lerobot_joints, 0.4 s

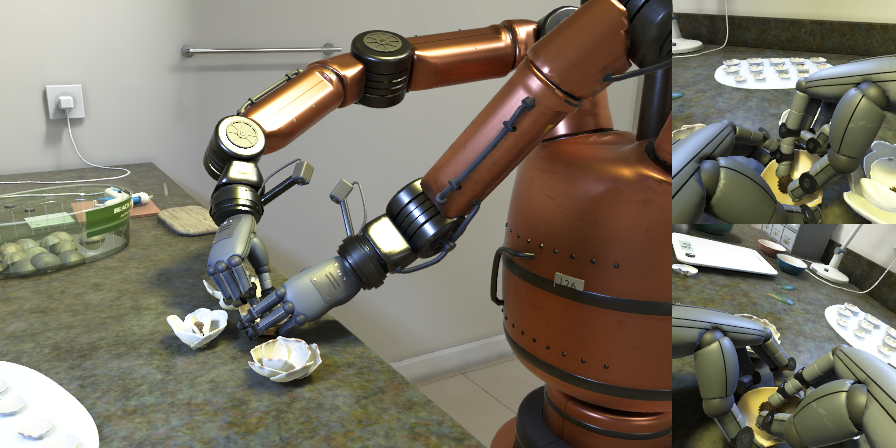R joints 13 87 43 43 -24 45 -31, 638 24 29, -30 37 -88, 76 65 1, 1, tips 13 29 105, 13 48 106, 5 37 56, -9 35 50. L joints 12 71 18 93 7 -37 17, 637 23 18, 38 -66 -65, -85 -52 4, 39, tips 13 -15 105, 19 -70 106, 5 -63 106, -8 -34 54. Torso joints 229. Camera 864 659 328, -43 -86 -28, -89 45 0
{"right_j1.pos": 13.3, "right_j2.pos": 87.4, "right_j3.pos": 42.8, "right_j4.pos": 42.8, "right_j5.pos": -23.8, "right_j6.pos": 44.7, "right_j7.pos": -31.2, "right_grip.pos": 1, "right_thumb_x.pos": 13.3, "right_thumb_y.pos": 29.2, "right_thumb_z.pos": 104.6, "right_index_x.pos": 13.2, "right_index_y.pos": 48.5, "right_index_z.pos": 105.9, "right_middle_x.pos": 5.4, "right_middle_y.pos": 36.8, "right_middle_z.pos": 56.4, "right_ring_x.pos": -8.6, "right_ring_y.pos": 35.0, "right_ring_z.pos": 50.2, "left_j1.pos": 11.9, "left_j2.pos": 70.8, "left_j3.pos": 17.8, "left_j4.pos": 92.8, "left_j5.pos": 7.2, "left_j6.pos": -36.9, "left_j7.pos": 17.1, "left_grip.pos": 48, "left_thumb_x.pos": 13.0, "left_thumb_y.pos": -14.6, "left_thumb_z.pos": 104.8, "left_index_x.pos": 19.5, "left_index_y.pos": -69.6, "left_index_z.pos": 105.5, "left_middle_x.pos": 4.9, "left_middle_y.pos": -62.5, "left_middle_z.pos": 105.5, "left_ring_x.pos": -8.3, "left_ring_y.pos": -34.1, "left_ring_z.pos": 54.2, "t1.pos": 228.7}

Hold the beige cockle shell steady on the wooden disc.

{"right_j1.pos": 13.3, "right_j2.pos": 87.6, "right_j3.pos": 42.7, "right_j4.pos": 42.7, "right_j5.pos": -23.7, "right_j6.pos": 44.6, "right_j7.pos": -31.3, "right_grip.pos": 6, "right_thumb_x.pos": 13.3, "right_thumb_y.pos": 25.8, "right_thumb_z.pos": 104.8, "right_index_x.pos": 13.2, "right_index_y.pos": 51.9, "right_index_z.pos": 106.0, "right_middle_x.pos": 5.4, "right_middle_y.pos": 36.8, "right_middle_z.pos": 55.7, "right_ring_x.pos": -8.6, "right_ring_y.pos": 35.0, "right_ring_z.pos": 50.3, "left_j1.pos": 11.9, "left_j2.pos": 70.8, "left_j3.pos": 17.8, "left_j4.pos": 92.8, "left_j5.pos": 7.2, "left_j6.pos": -36.9, "left_j7.pos": 17.1, "left_grip.pos": 46, "left_thumb_x.pos": 12.9, "left_thumb_y.pos": -15.9, "left_thumb_z.pos": 104.8, "left_index_x.pos": 19.9, "left_index_y.pos": -68.7, "left_index_z.pos": 105.5, "left_middle_x.pos": 4.9, "left_middle_y.pos": -61.4, "left_middle_z.pos": 105.5, "left_ring_x.pos": -8.3, "left_ring_y.pos": -34.0, "left_ring_z.pos": 53.7, "t1.pos": 228.7}
